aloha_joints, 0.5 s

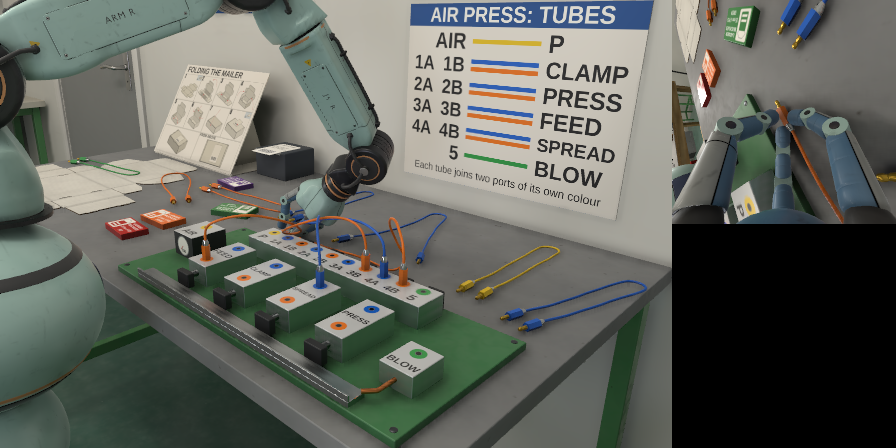R joints 30 58 86 47 68 27, 461 -106 7, 1 73 -68, -1 -68 -73, 12, tips 0 -15 147, 13 6 146, -12 5 145. Torso joints 292. Base. Camera -382 -778 406, 78 52 -34, 55 -83 0
[0.532, 1.011, 1.504, 0.818, 1.184, 0.463, 0.09, 0.000, -0.015, 0.147, 0.013, 0.006, 0.146, -0.012, 0.005, 0.145, 0.292, 0.000, 0.000, 0.000]

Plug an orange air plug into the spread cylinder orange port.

[0.533, 0.951, 1.534, 0.808, 1.205, 0.487, 0.00, 0.000, -0.015, 0.147, 0.003, 0.003, 0.142, -0.001, 0.003, 0.142, 0.292, 0.000, 0.000, 0.000]
